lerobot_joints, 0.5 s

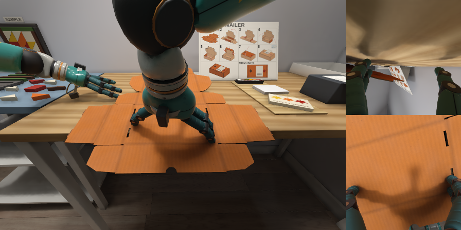R joints 105 31 -98 114 -124 79 36, 432 2 805, 42 -5 -91, -20 -98 -4, 126, tips 0 -94 132, 12 90 136, -12 93 134. L joints 72 56 -65 52 -25 48 -2, 677 234 828, 42 -78 -47, 88 48 0, 126, tips 0 75 145, 12 -74 147, -12 -74 147. Torso joints 438. Base. Head 0 32. Camera 193 0 997, 85 0 -53, 0 -100 0
{"right_j1.pos": 105.3, "right_j2.pos": 30.9, "right_j3.pos": -97.8, "right_j4.pos": 113.8, "right_j5.pos": -123.8, "right_j6.pos": 79.3, "right_j7.pos": 36.1, "right_grip.pos": 100, "right_thumb_x.pos": 0.0, "right_thumb_y.pos": -94.1, "right_thumb_z.pos": 132.3, "right_index_x.pos": 11.5, "right_index_y.pos": 89.6, "right_index_z.pos": 136.3, "right_middle_x.pos": -11.5, "right_middle_y.pos": 92.9, "right_middle_z.pos": 134.0, "left_j1.pos": 71.8, "left_j2.pos": 56.5, "left_j3.pos": -65.1, "left_j4.pos": 51.9, "left_j5.pos": -25.5, "left_j6.pos": 47.8, "left_j7.pos": -1.9, "left_grip.pos": 100, "left_thumb_x.pos": 0.0, "left_thumb_y.pos": 75.1, "left_thumb_z.pos": 145.4, "left_index_x.pos": 11.5, "left_index_y.pos": -74.0, "left_index_z.pos": 146.6, "left_middle_x.pos": -11.5, "left_middle_y.pos": -74.0, "left_middle_z.pos": 146.6, "t1.pos": 437.6, "forward.pos": 0.0, "left.pos": 0.0, "turn_left.pos": 0.0, "pan.pos": 0.0, "tilt.pos": 31.9}

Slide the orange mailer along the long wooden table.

{"right_j1.pos": 104.5, "right_j2.pos": 27.6, "right_j3.pos": -101.7, "right_j4.pos": 116.3, "right_j5.pos": -133.6, "right_j6.pos": 84.5, "right_j7.pos": 44.1, "right_grip.pos": 100, "right_thumb_x.pos": 0.0, "right_thumb_y.pos": -88.3, "right_thumb_z.pos": 136.7, "right_index_x.pos": 11.5, "right_index_y.pos": 89.5, "right_index_z.pos": 135.9, "right_middle_x.pos": -11.5, "right_middle_y.pos": 89.5, "right_middle_z.pos": 136.2, "left_j1.pos": 74.6, "left_j2.pos": 53.4, "left_j3.pos": -68.4, "left_j4.pos": 53.6, "left_j5.pos": -25.6, "left_j6.pos": 44.5, "left_j7.pos": -0.5, "left_grip.pos": 100, "left_thumb_x.pos": 0.0, "left_thumb_y.pos": 75.1, "left_thumb_z.pos": 145.4, "left_index_x.pos": 11.5, "left_index_y.pos": -74.0, "left_index_z.pos": 146.6, "left_middle_x.pos": -11.5, "left_middle_y.pos": -74.0, "left_middle_z.pos": 146.6, "t1.pos": 438.1, "forward.pos": 0.1, "left.pos": -0.1, "turn_left.pos": 0.0, "pan.pos": 0.0, "tilt.pos": 31.9}
